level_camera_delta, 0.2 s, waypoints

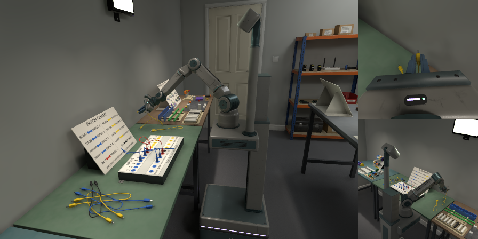R -344 491 1684, -83 54 14, -21 -53 83, 11. Base. Camera 639, -1 32 95, 100 5 0

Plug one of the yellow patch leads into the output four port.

R502460497526480492489 B500500500
